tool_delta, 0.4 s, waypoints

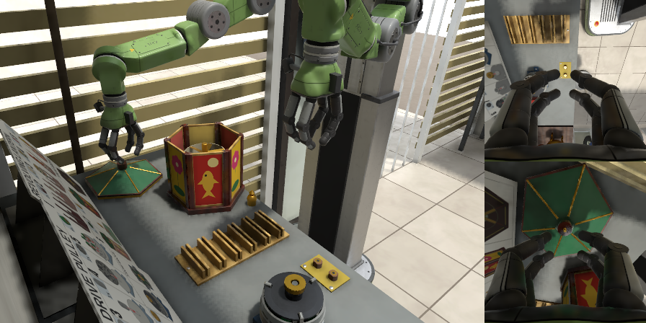R -328 515 939, 0 100 0, 54 0 84, 40, tips 18 -28 147, 18 28 147, -18 28 147, -18 -28 147. L 137 318 653, 0 100 0, 82 0 57, 15, tips 18 15 146, 18 -16 146, -18 -15 147, -18 15 146. Base. Camera 610, 1 50 87, 100 -1 0

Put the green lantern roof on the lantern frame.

R501499536501501499501i500500500m500500500r500500500 L500500500500500500499t500499500i500500500m500500500r500500500 B500500500
